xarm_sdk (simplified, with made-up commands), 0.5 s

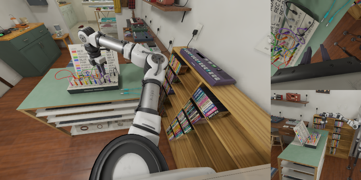R 769 153 980, 2 -4 -100, -69 -72 2, 30. Base. Camera 248 -10 1357, 66 -8 -75, -12 -99 0
arm.set_servo_cartesian([768.6, 152.6, 980.0, 179.1, -2.3, -43.7])
arm.set_gripper_position(230)
base.move(0.0, 0.0, 0.0)

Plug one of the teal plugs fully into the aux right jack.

arm.set_servo_cartesian([770.0, 30.1, 912.9, 178.3, 22.5, -67.4])
base.move(0.0, 0.1, 0.0)
